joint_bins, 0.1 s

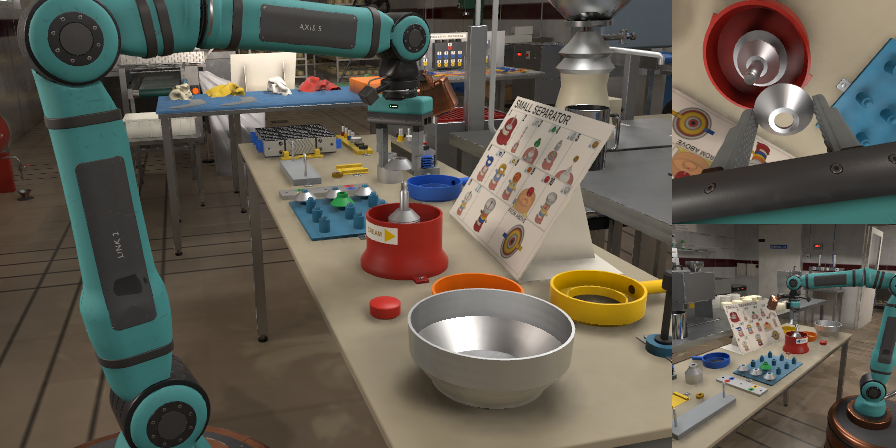R joints 5 -10 107 1 83 -28, 548 -37 178, 0 1 -100, -40 92 1, 57. Camera -234 -986 445, 53 79 -30, 83 -56 -3

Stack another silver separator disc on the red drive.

131 127 130 128 127 125 121
